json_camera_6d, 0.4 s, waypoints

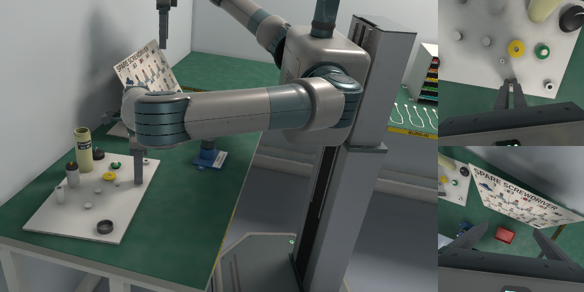R -202 -386 1413, -8 87 49, -7 -50 87, 128. L -243 97 1168, -9 87 49, -20 -50 84, 11. Camera 701, 8 -87 -49
{"right": {"position": [-0.202, -0.386, 1.413], "rotation": [-0.994, -0.036, -0.103, -0.071, -0.496, 0.865], "gripper": 0.128}, "left": {"position": [-0.243, 0.097, 1.168], "rotation": [-0.976, 0.025, -0.218, -0.202, -0.496, 0.845], "gripper": 0.011}}

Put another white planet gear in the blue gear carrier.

{"right": {"position": [-0.202, -0.386, 1.412], "rotation": [-0.994, -0.037, -0.103, -0.071, -0.497, 0.865], "gripper": 0.128}, "left": {"position": [-0.240, 0.082, 1.161], "rotation": [-0.976, 0.024, -0.219, -0.202, -0.496, 0.844], "gripper": 0.008}}
